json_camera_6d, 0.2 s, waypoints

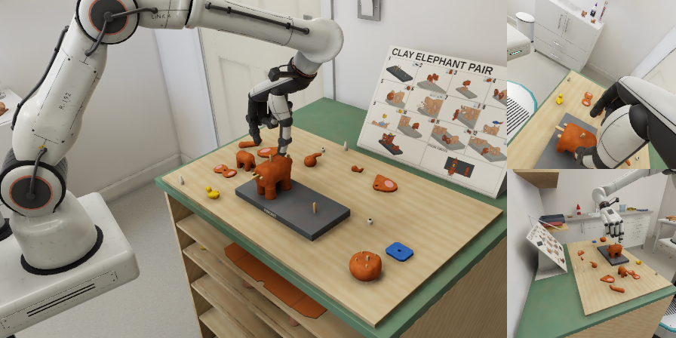R 37 -64 1171, 0 90 43, -63 -33 70, 43, tips 21 22 177, 21 111 178, 9 61 104, -14 59 91, -31 55 83. Base. Camera 730, -11 -85 -52
{"arm": {"position": [0.037, -0.064, 1.171], "rotation": [-0.776, 0.272, -0.569, -0.631, -0.328, 0.703], "gripper": 0.043, "thumb": [0.021, 0.022, 0.177], "index": [0.021, 0.111, 0.178], "middle": [0.009, 0.061, 0.104], "ring": [-0.014, 0.059, 0.091], "little": [-0.031, 0.055, 0.083]}, "base": [0.000, 0.000, 0.000]}

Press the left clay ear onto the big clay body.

{"arm": {"position": [0.036, -0.075, 1.165], "rotation": [-0.776, 0.267, -0.572, -0.631, -0.328, 0.703], "gripper": 0.043, "thumb": [0.021, 0.021, 0.177], "index": [0.021, 0.112, 0.178], "middle": [0.009, 0.061, 0.105], "ring": [-0.014, 0.058, 0.093], "little": [-0.029, 0.055, 0.084]}, "base": [0.000, 0.000, 0.000]}
